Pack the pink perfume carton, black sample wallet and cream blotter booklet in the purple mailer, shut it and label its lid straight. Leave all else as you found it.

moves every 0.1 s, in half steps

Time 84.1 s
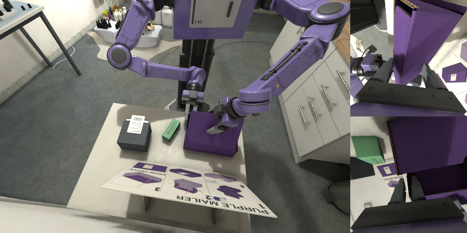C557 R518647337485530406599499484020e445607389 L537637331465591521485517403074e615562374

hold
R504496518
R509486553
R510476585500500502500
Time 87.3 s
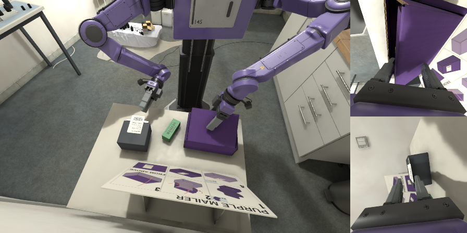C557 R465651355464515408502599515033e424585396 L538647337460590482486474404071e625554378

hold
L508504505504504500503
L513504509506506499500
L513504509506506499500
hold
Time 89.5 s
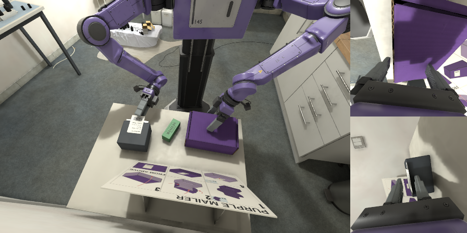C557 R461654347464515408502599515033e430579389 L541654342459590485482476405094e626557378

hold
R502500500500500500467
hold
hold
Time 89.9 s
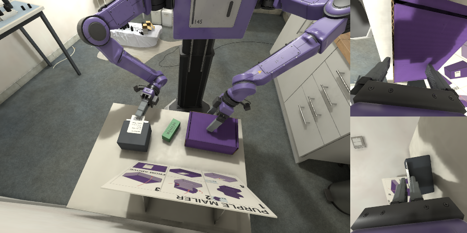C557 R461654347463515408502599515000e430579389 L541654342459590484482476405094e626557378

R500500500
hold
hold
R500480500e500480496 L500478504
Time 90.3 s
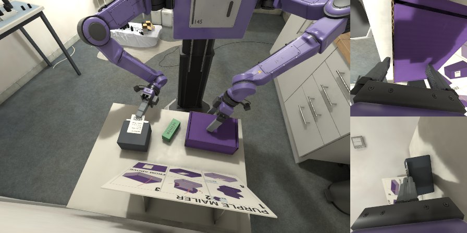C557 R461654347463515408502599515000e430580389 L541654342459590484482476405094e626557378

R502456500e496458496 L500452502
R510428499e490442501 L495422488506500499500
R526414500e489446505 L490410473512500499500
R560430497500502500500 L484418452518500498500
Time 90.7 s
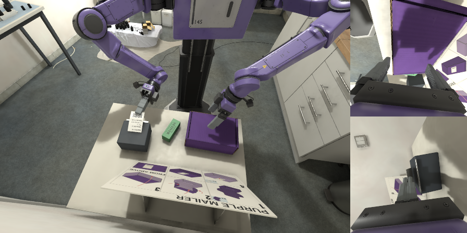C557 R462645347464515408502599516000e429572389 L540645341460591487482478404094e628553379

R595458491500504502500 L478434438524500496500
R622484487 L472448429527502494500
R634498486e556606475 L470456427526502496465
R640502487500502500500 L475466440522500496500
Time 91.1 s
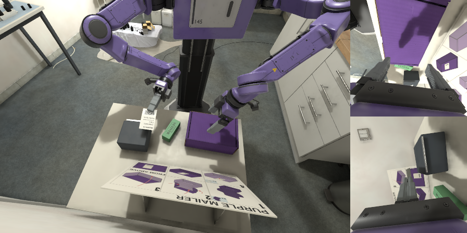C557 R476640345462515409502599516000e434581385 L537637332462593498482490402094e621556377

R641504491500504500500e571628492 L480476456518500498460
R643504491e578636507 L488490475510500499471
R643504491e586638522 L495500488504500500460
R642504489500502500500e598628527 L498508496502500500470
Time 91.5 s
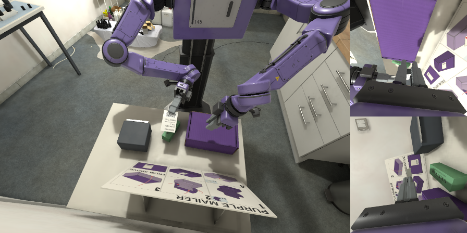C557 R501640343460515410502599516000e445601385 L534633325464593507481500402002e614559375

R642504489500504500500e612608522 L500508498
R639504491e625586517 L500508500
R641504491e632562510 L500504500
R643504491498502500500e638540505
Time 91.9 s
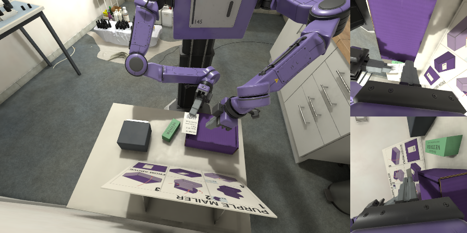C557 R523641341457515411502599516000e463617389 L534635324463593507481500402000e614559374

R637504490
R601502493
R559500495
R524500498
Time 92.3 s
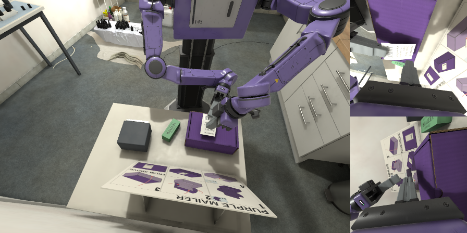C557 R540642340456515411502599515000e481620389 L534635324463593507481500402000e614559374

hold
hold
hold
hold
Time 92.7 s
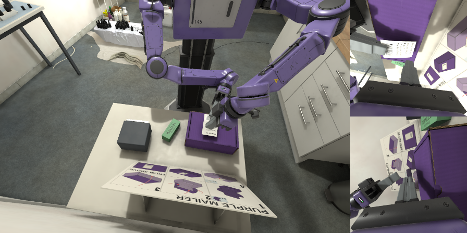C557 R541642340457515411503599515000e482619389 L534635324464593507481500402000e614559374

hold
R498512502 L498534504
R495524506 L497568506e494538495
R493536507 L497590508e490548495
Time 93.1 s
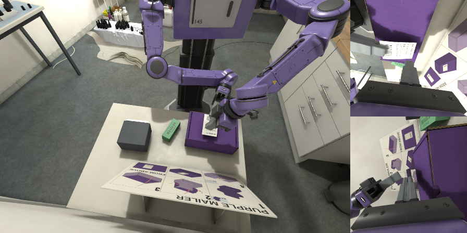C557 R541643340457515411503599515000e482619389 L534638325463593507481500402000e613561374

R493538507 L500586504e490550495
R496528504 L500568504
R498516504500500500512 L500552504
L500532502
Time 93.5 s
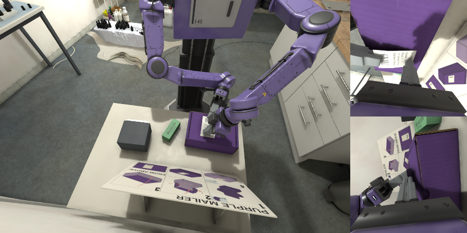C557 R540648341457515411502599515002e482620389 L534650325463593507481501402000e612568374

hold
R500500500
R502500504
R510500521
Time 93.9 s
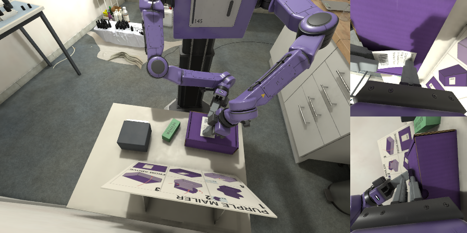C557 R540648341457514411502599515012e482620389 L534652325463593507481500402000e612569374

R522500542e516542544
R533500561e524556564
R536500568e529558575
R538500572500502500500e533552577
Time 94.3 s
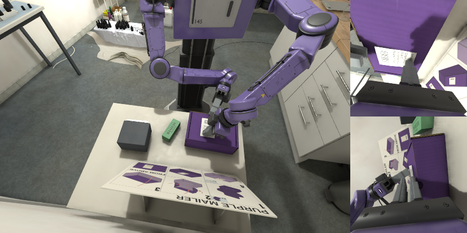C557 R543648348457515411503599515012e485627397 L534652325463593507481500402000e612569374

R532504567e530542571
R508526545e510528547
R478552516e484514521 L500506502
R463564487 L501506508
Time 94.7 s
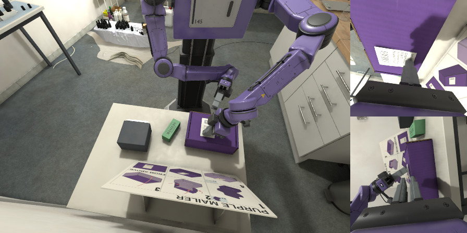C557 R547650357456515411503599515012e487632406 L534652325463593507481500402000e612569374

R463560470 L502506518
R474542474 L505508533
L508508543
L509508551
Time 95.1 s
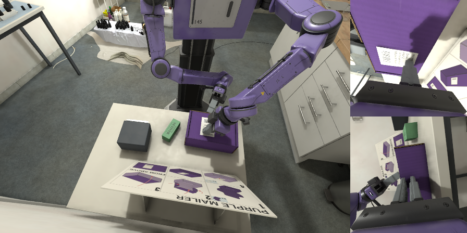C557 R542659354457515411503599515012e484631404 L534652328463593506482499402000e614567374

L511508555
L509508555
L509508553
L509506553
